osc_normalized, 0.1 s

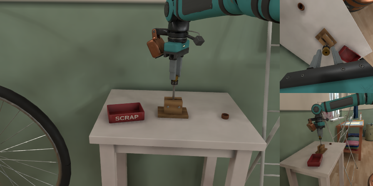R 612 424 958, 0 -1 -100, -99 11 0, 33. Camera -163 184 1214, 83 41 -38, 45 -90 1

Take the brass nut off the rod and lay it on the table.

[0.000, 0.000, 0.000, -0.003, -0.005, -0.330, 0.40]
